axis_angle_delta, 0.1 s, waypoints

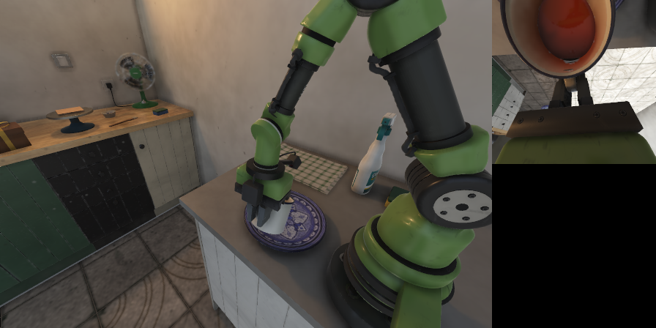R 228 96 137, -1 12 -99, -99 -14 0, 13. Camera 61 314 429, 58 -62 -53, -73 -68 0

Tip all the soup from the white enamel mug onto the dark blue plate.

position: -0.4 -0.2 0.2; rotation: 0.41 0.23 -0.88 2.0; gripper: 0.0
